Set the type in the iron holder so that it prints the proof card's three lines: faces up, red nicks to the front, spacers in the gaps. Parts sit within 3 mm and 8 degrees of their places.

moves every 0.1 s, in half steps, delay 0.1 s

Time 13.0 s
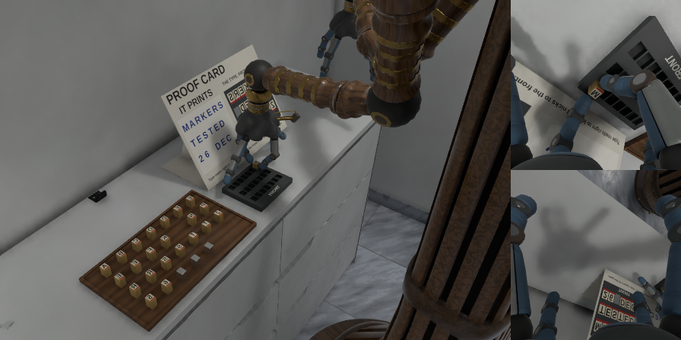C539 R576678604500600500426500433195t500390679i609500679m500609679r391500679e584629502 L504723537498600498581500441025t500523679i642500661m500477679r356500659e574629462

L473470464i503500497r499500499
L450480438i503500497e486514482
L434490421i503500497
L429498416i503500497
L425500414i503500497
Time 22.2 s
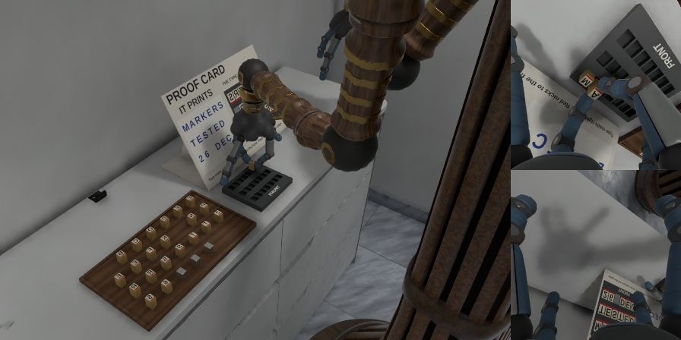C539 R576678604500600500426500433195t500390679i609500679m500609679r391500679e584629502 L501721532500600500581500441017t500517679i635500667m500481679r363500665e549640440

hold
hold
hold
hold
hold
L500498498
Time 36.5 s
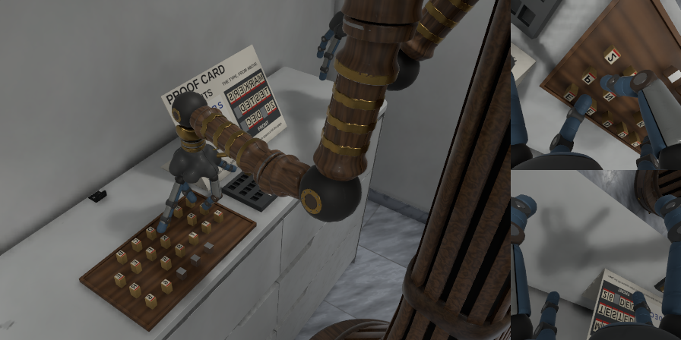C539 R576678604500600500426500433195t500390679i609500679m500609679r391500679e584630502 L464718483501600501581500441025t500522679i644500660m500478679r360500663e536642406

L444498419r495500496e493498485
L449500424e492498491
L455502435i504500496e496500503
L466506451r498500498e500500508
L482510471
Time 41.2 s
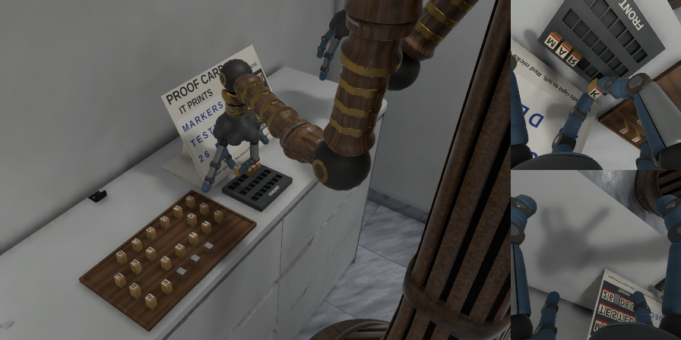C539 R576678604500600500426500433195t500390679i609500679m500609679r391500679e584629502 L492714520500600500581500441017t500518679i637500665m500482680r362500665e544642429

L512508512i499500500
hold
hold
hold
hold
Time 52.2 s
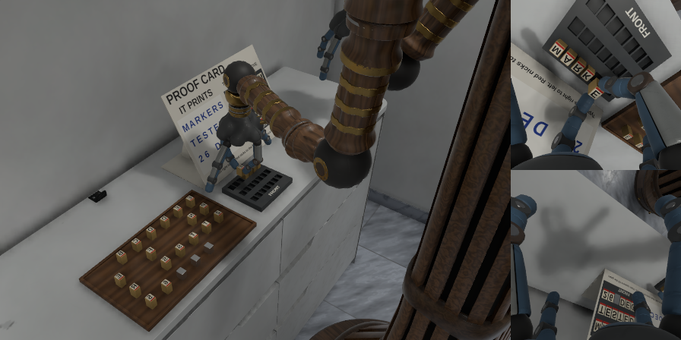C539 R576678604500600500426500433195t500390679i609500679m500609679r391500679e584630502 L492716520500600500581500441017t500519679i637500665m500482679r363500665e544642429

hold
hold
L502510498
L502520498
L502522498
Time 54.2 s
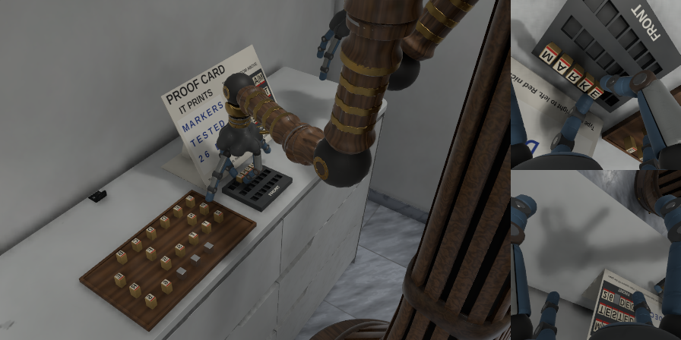C539 R576678604500600500426500433195t500390679i609500679m500609679r391500679e584630502 L492724520500600500581500441023t500522679i637500665m500480679r363500664e544642430

L502496498i506500495r494500495
L502482498i506500495r494500495
L499468494
L484468468i503500498r497500498
L466476439
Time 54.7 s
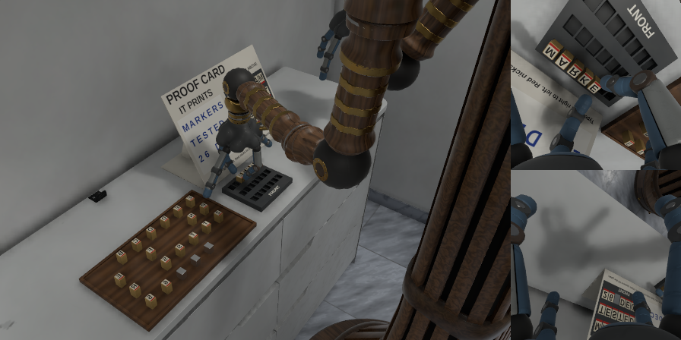C539 R576678604500600500426500433195t500390679i609500679m500609679r391500679e584630502 L492720519500600500581501441024t500522679i645500658m500478679r355500658e544642429

L454486419
L449496410
L448500406e474498436
L448500406e472496436
L448500408498500500500e477494441
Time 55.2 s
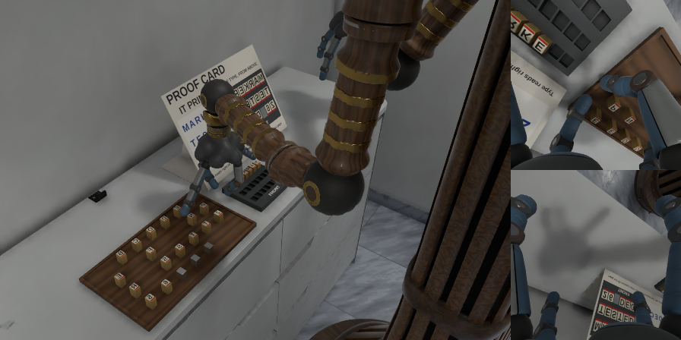C539 R576678604500600500426500433195t500390679i609500679m500609679r391500679e584629502 L478718496500600500581501441024t500522679i646500658m500478679r354500658e538643411

L448498408e484494446
L451498410e486492448
L450498408e489492451
L450500408e492490455
L451500410e492490459
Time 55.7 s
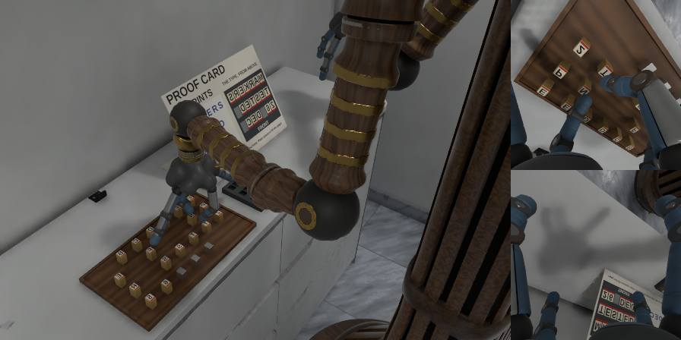C539 R576678604500600500426500433195t500390679i609500679m500609679r391500679e584630502 L464718471500600500581500441024t500522679i646500658m500478679r354500658e533640394

L451498410498500502500e491490463
L451498410e491490465
L451498410e492490467
L451498410e490490469
L451498410e489488472
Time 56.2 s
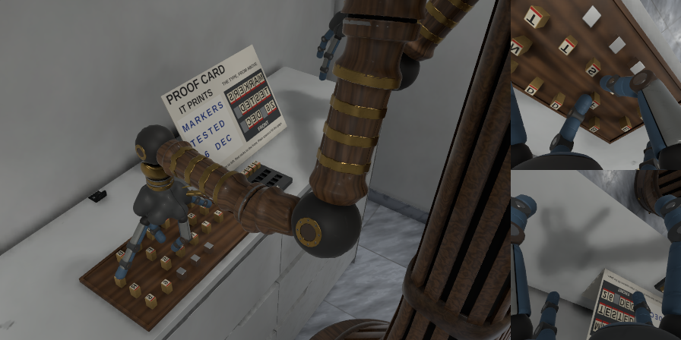C539 R575678604500600500426500433195t500390679i609500679m500609679r391500679e584630503 L449718446499600499581500441024t500522679i646500658m500478679r354500658e531637382

L452498409e487488474
L456498415e485488476
L459500422498500502500e484488479
L469506445e485492486
L484510466e489496494
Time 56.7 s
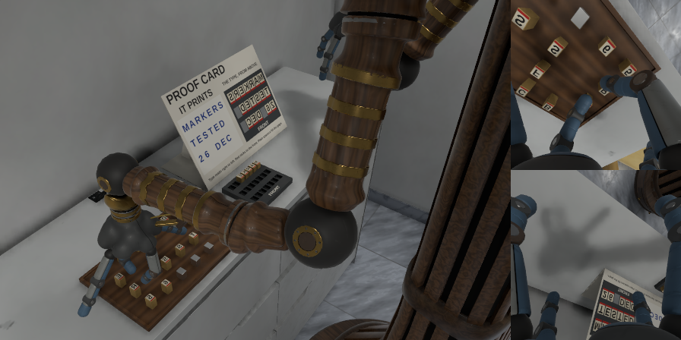C539 R575678604500600500426500433195t500390679i609500679m500609679r391500679e584629503 L436718423499600499581500441024t500522679i646500658m500478679r354500658e528634374

L495506483
hold
hold
hold
hold
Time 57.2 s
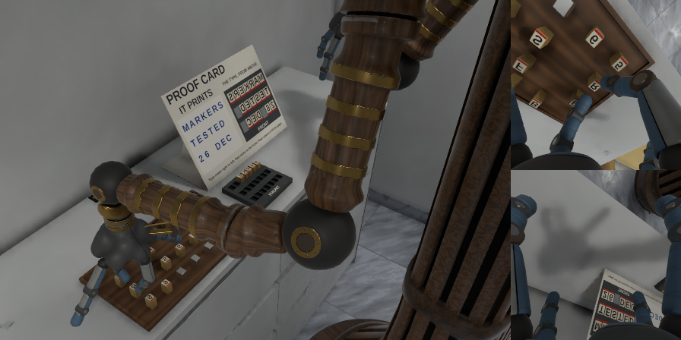C539 R575678604500600500426500433195t500390679i609500679m500609679r391500679e584629503 L434720420498600499580500441024t500522679i646500658m500478679r354500658e527633372

hold
L502498502
L505498503
hold
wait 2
L504510499
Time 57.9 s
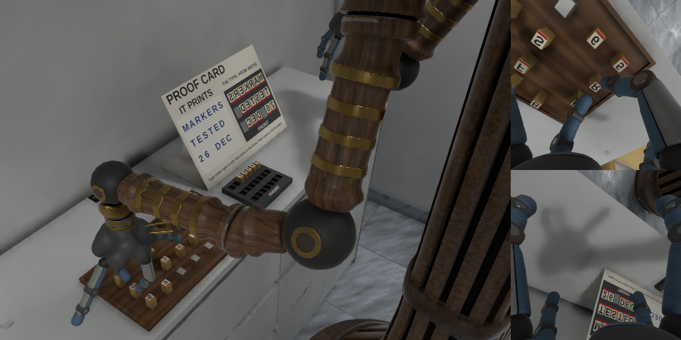C539 R575678604500600500426500433195t500390679i609500679m500609679r391500679e584629503 L434720420498600499581500441024t500522679i646500658m500478679r354500658e527633373

L506520499
L506520499
L502512500
L502504500
hold
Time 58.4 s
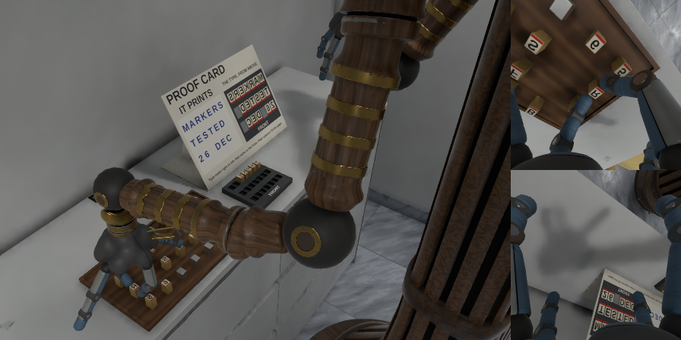C539 R575678604500600500426500433195t500390679i609500679m500609679r391500679e584629503 L435724420498600499581500441024t500522679i646500658m500478679r354500658e527633374

Lt500498500m500503500
Lt500495500m500505500
Lm500505500
Lt500499500m500502499
L502496500t500499499i498500501m500503498r502500501
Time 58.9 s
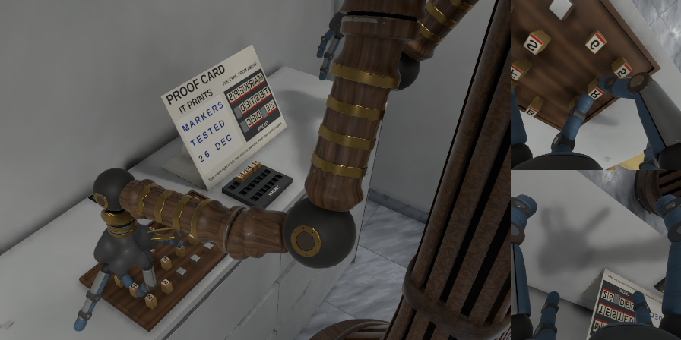C539 R575678604500600500426500433195t500390679i609500679m500609679r391500679e584629503 L435724420498600499581500441018t500519679i646500658m500481679r354500658e527633374

L504482499i497500503r503500503
L505466503t500497499i495500504m500504499r505500504
L514454520i494500505r506500505
L528450542i496500503r504500503
L541466566i497500503r504500503
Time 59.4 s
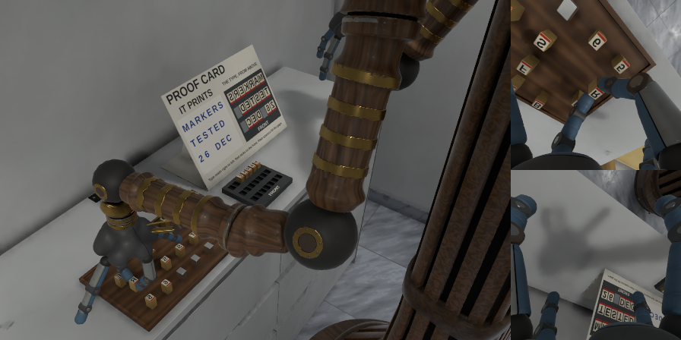C539 R575678604500600500426500433195t500390679i609500679m500609679r391500679e584629503 L436718422498600499581501441017t500518679i640500662m500482679r359500662e528633373

L548488583e506514529
L554498592e503514536
L554500592i502500499e503514540
L553498590e504514542
L555498589500500498500e504514544
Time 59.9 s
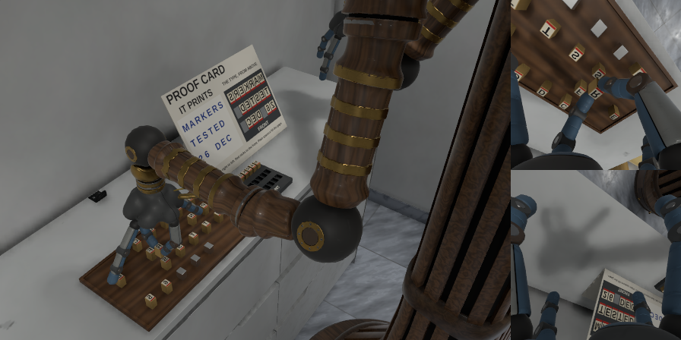C539 R575678604500600500426500433195t500390679i609500679m500609679r391500679e584629503 L448714444498600498581501441017t500518679i638500664m500482679r363500665e531636379

L553498588e505514548
L553498590e506514552
L553498590
L553498590
L556498591
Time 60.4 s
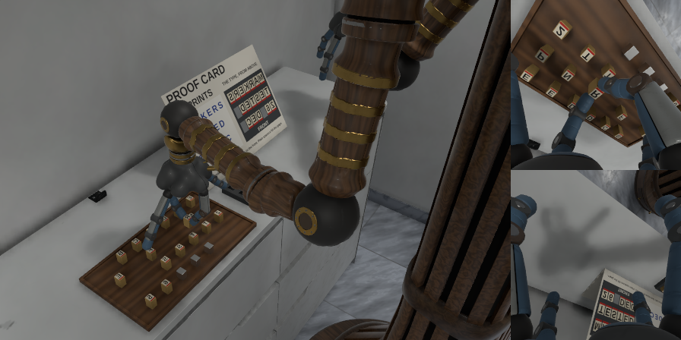C539 R575678604500600500426500433195t500390679i609500679m500609679r391500679e584630502 L462714468499600498581500441017t500518679i639500664m500482679r363500665e532640392

L553498590
L553498588
L553498588
L553498588
L553498588
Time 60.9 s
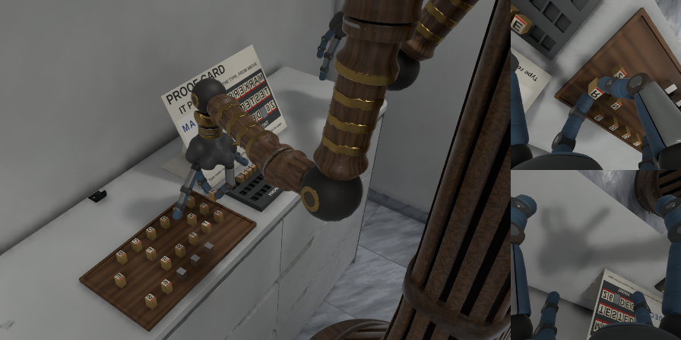C539 R576678604500600500426500433195t500390679i609500679m500609679r391500679e584630502 L476714494499600498581500441017t500518679i639500664m500482679r363500665e537643409

L550500582
L544502573
L532508553
L522512532
L510508512
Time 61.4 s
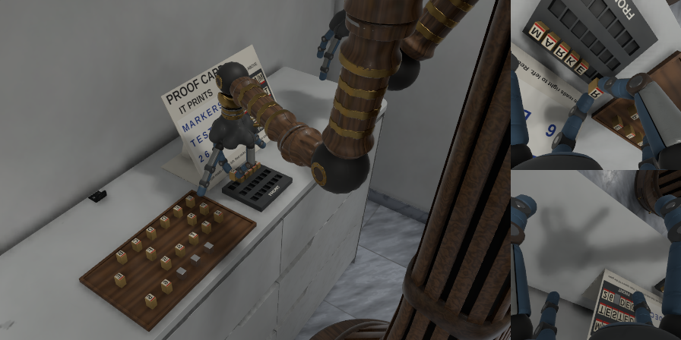C539 R576678604500600500426500433195t500390679i609500679m500609679r391500679e584630502 L488715515499600497581499441017t500518679i639500664m500482679r363500665e543642427

hold
hold
hold
hold
hold
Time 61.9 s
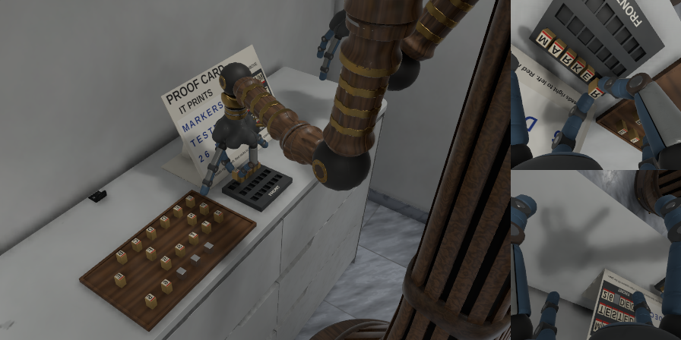C539 R576678604500600500426500433195t500390679i609500679m500609679r391500679e584630502 L489716516499600498581500441017t500518679i639500664m500482679r363500665e544642428

L500498498
hold
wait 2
L502510498
L502520498
L502520500
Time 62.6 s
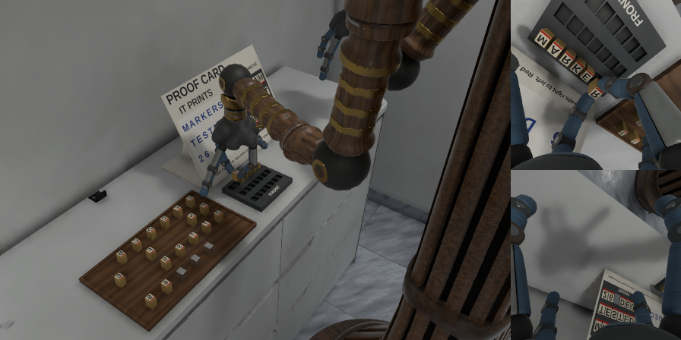C539 R576678604500600500426500433195t500390679i609500679m500609679r391500679e584630502 L489718516499600498581500441017t500518679i639500664m500482679r363500665e544642428

L502518500
L502514498
L502510498
L502506498
hold
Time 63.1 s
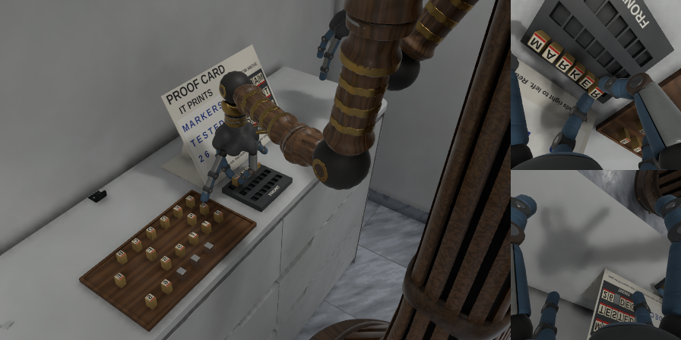C539 R576678604500600500426500433195t500390679i609500679m500609679r391500679e584630502 L489722516499600498581500441017t500518679i639500664m500482679r363500665e544642428

hold
hold
L502504498
L502510498t500498499m500502499
Lt500499500i501500500m500501500
Lt500501500m500499500
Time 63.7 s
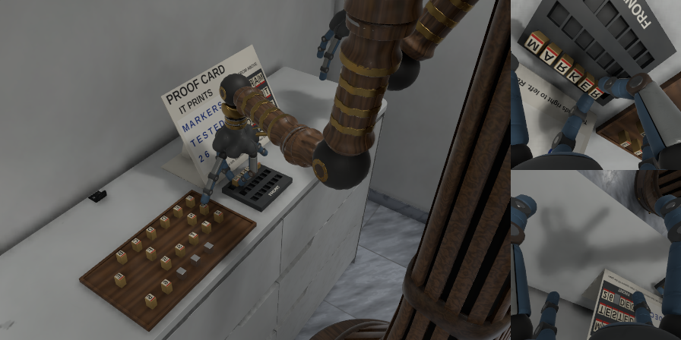C539 R576678604500600500426500433195t500390679i609500679m500609679r391500679e584630502 L489724516499600498581500441017t500518679i639500664m500482679r363500665e544642428

Lt500502500m500499500
Lt500502500m500498500
Lt500503500i499500501m500497500
Li502500499m500496500r498500498
Li504500497m500498499r494500496
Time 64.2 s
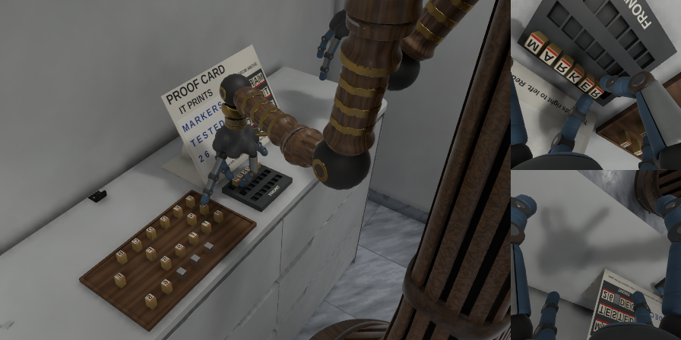C539 R576678604500600500426500433195t500390679i609500679m500609679r391500679e584630502 L489724516499600498581500441023t500522679i639500663m500479680r363500665e544642428

Li505500496r493500494
Li504500496r494500495
L500496498i503500497
L500482498r498500498
L498466490i502500498
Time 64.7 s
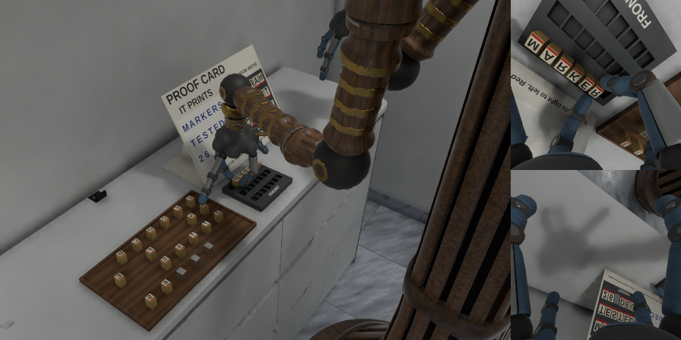C539 R576678604500600500426500433195t500390679i609500679m500609679r391500679e584630502 L489723516499600498581500441025t500523679i644500659m500478679r355500659e544642428

L486468460r499500499
L472480426
L464492405e466502415
L460498398502500500500e460496406
L458498394e466492407
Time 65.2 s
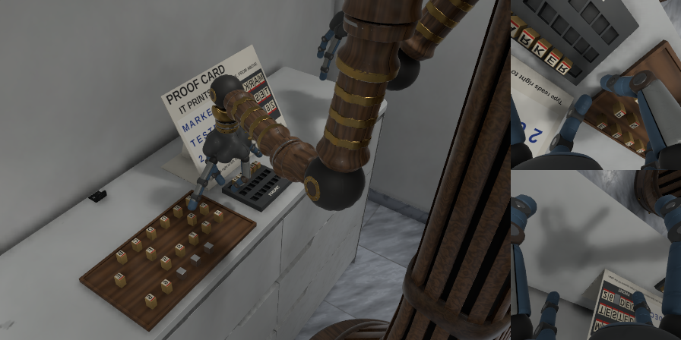C539 R576678604500600500426500433195t500390679i609500679m500609679r391500679e584630502 L483718500498600498581500441025t500523679i646500657m500478679r354500657e539643414

L458500394502498498500e474488413
L464500403502500498500e479486422
L467502413502500498500e486484434
L476508435
L484510458
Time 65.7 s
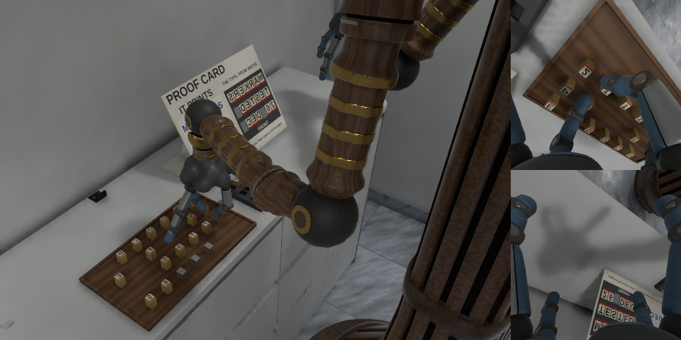C539 R575678604500600500426500433195t500390679i609500679m500609679r391500679e584629502 L472718474500600500581500441025t500523679i646500657m500478679r354500657e531639389

L494506481
hold
hold
hold
hold
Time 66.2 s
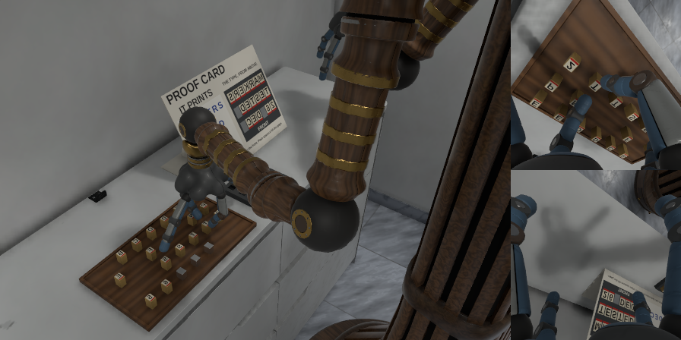C539 R575678604500600500426500433195t500390679i609500679m500609679r391500679e584629502 L471720471500600500581500441025t500523679i646500657m500478679r354500657e531638386

hold
L504498499
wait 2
L504510499
L504520499
L504520499
L504514499
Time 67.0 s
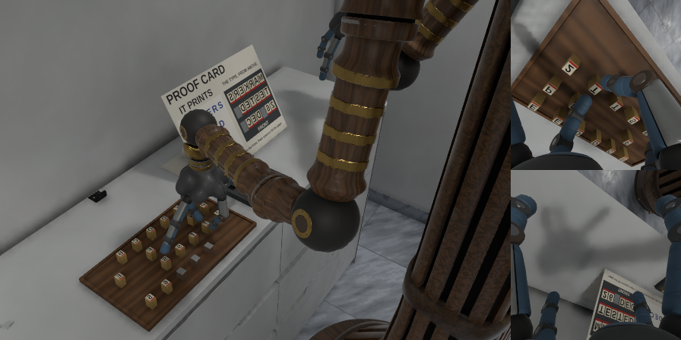C539 R576678604500600500426500433195t500390679i609500679m500609679r391500679e584629502 L471722471500600500581500441025t500523679i646500657m500478679r354500657e531638386

hold
hold
L502498500t500496499m500502500
Lt500494499m500505500
hold
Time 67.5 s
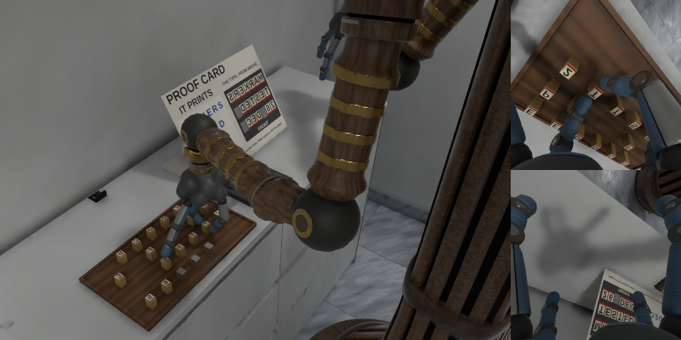C539 R575678604500600500426500433195t500390679i609500679m500609679r391500679e584629502 L471724471500600500581500441024t500522679i646500657m500478679r354500657e531638386

Lt500497500m500505500
Lt500499499i498500502m500503498r502500502
Li495500504m500502498r504500504
L504496499i494500505r505500504
L502484500t500498499i494500505m500502499r506500505
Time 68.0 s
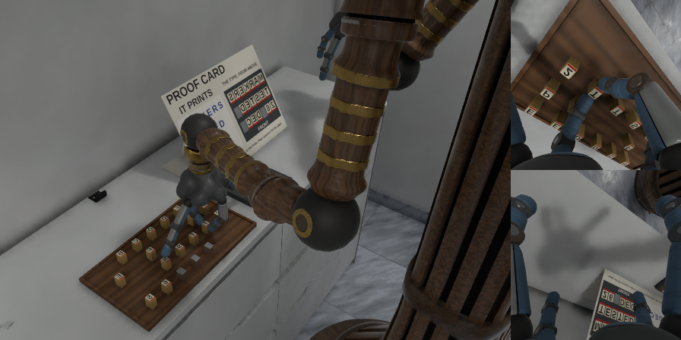C539 R575678604500600500426500433195t500390679i609500679m500609679r391500679e584629502 L471724471500600500581500441017t500518679i644500659m500481679r356500659e531638386

L504468501
L513454516i497500503r503500503
L527450536e497506519
L542468559e501510536
L552488574i500500499r498500498e508514555
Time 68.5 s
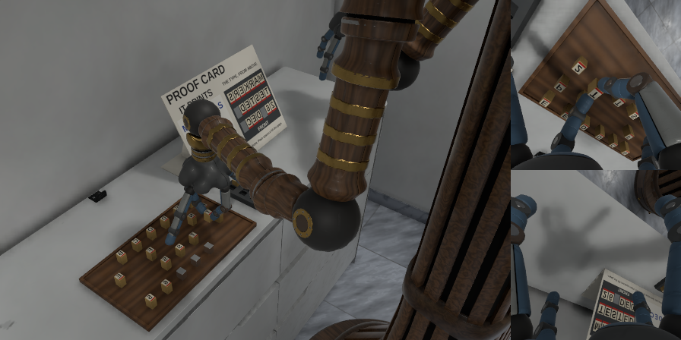C539 R575678604500600500426500433195t500390679i609500679m500609679r391500679e584630502 L474715474500600500581500441017t500518678i638500664m500481679r361500664e531638387

L558496583e514514565
L558498583i500500499
L560498582i500500501r502500501
L559498578
L558498581
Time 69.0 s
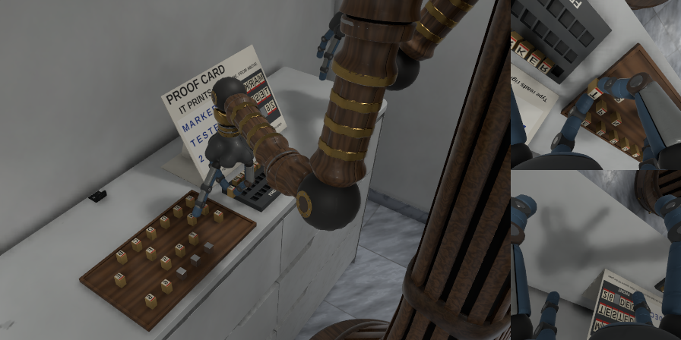C539 R576678604500600500426500433195t500390679i609500679m500609679r391500679e584630502 L489714496500600500581500441017t500518678i638500664m500481679r361500663e535642403

L558500581i502500498r501500501
L558498581
L555498579
L552500574
L547502565
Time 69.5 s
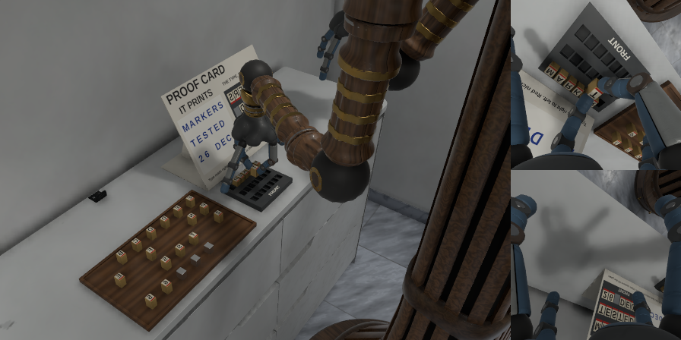C539 R576678604500600500426500433195t500390679i609500679m500609679r391500679e584630502 L504714519500600500581500441017t500518678i636500666m500481679r363500665e543643422

L535506546
L521512527
L510508510
hold
hold
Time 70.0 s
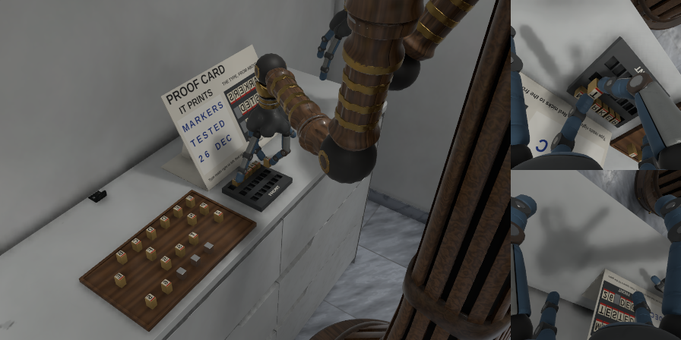C539 R576678604500600500426500433195t500390679i609500679m500609679r391500679e584630502 L512716531500600499581500441017t500518678i636500666m500481679r363500665e547642432

hold
hold
hold
L500500498
hold
hold
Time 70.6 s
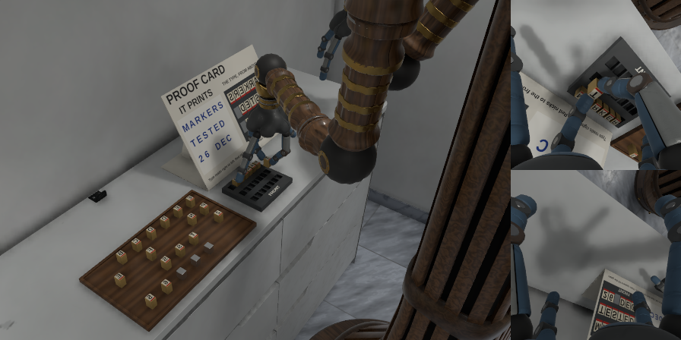C539 R576678604500600500426500433195t500390679i609500679m500609679r391500679e584630502 L512716531500600500581500441017t500518678i636500666m500481679r363500665e547642432

hold
L501508496
L501520496
L502522498
L502518498
L500514498
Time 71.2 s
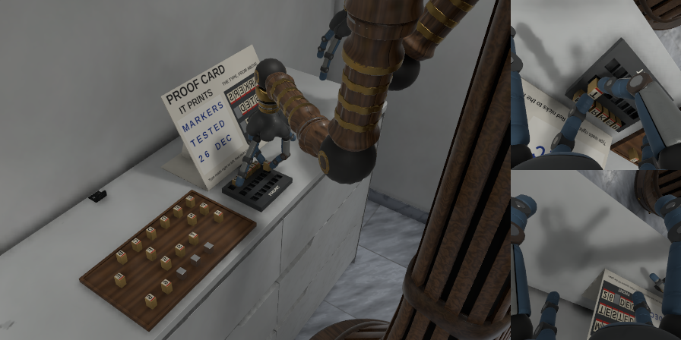C539 R576678604500600500426500433195t500390679i609500679m500609679r391500679e584630502 L512720530500600500581500441017t500518678i636500666m500481679r363500665e547642432

L502512498
L502506498
hold
hold
L500502498
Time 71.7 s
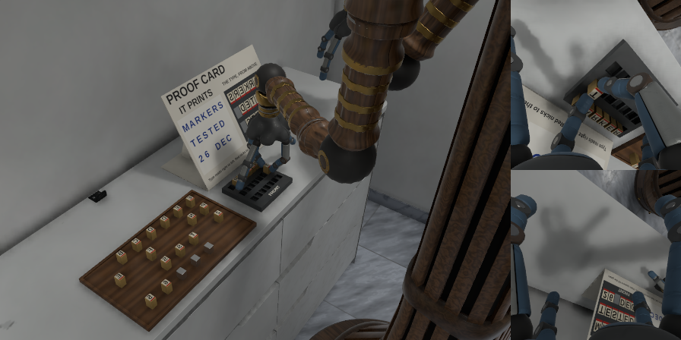C539 R576678604500600500426500433195t500390679i609500679m500609679r391500679e584630502 L512723530500600500581500441017t500518678i636500666m500481679r363500665e547642432

L500506498i504500497m500502499
L502504498t500499500i501500499m500501500
Lt500501500i499500500m500499500
Lt500501500i499500501m500498500
Lt500502499i497500502m500497500
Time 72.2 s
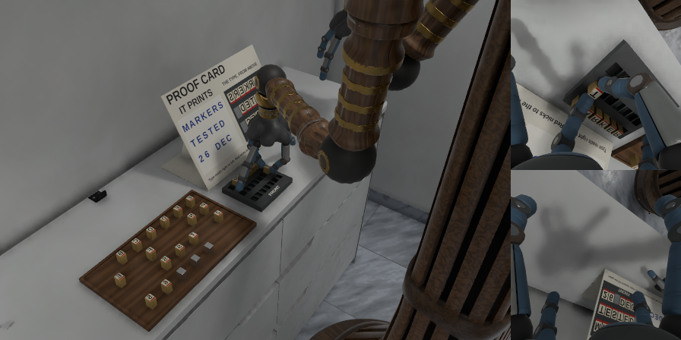C539 R576678604500600500426500433195t500390679i609500679m500609679r391500679e584630502 L512724530500600500581500441018t500519679i636500666m500481678r363500665e547642432

hold
Lt500501500i499500500m500496501
hold
L502496498m500495501
L499482496m500495502
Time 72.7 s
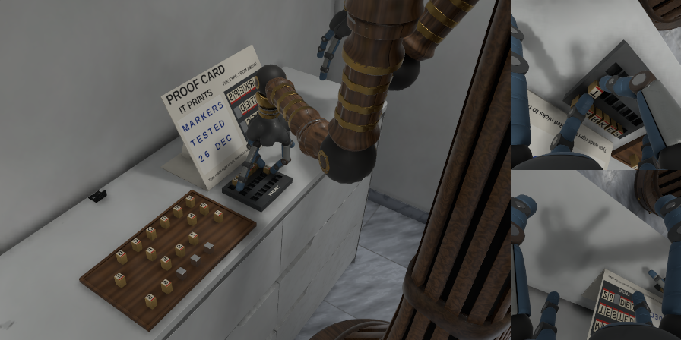C539 R576678604500600500426500433195t500390679i609500679m500609679r391500679e584630502 L512724530500600500581500441021t500521678i630500671m500480678r363500665e547642432

L494468491
L471470467t500501500i508500495m500500501r497500497
L449482436i513500490m500501500r494500495
L434492419i510500492r493500494
L429498414i509500492r494500495
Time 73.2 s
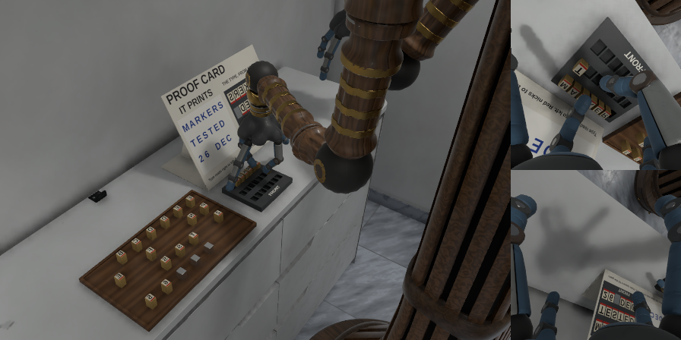C539 R576678604500600500426500433195t500390679i609500679m500609679r391500679e584630502 L505718521500600500581500441025t500522679i638500664m500477679r360500662e544643426

L429500414i506500495r496500497e473500444
L429500416e474498446
L429500416e479498451
L429500414e483496454
L431498415e486496458
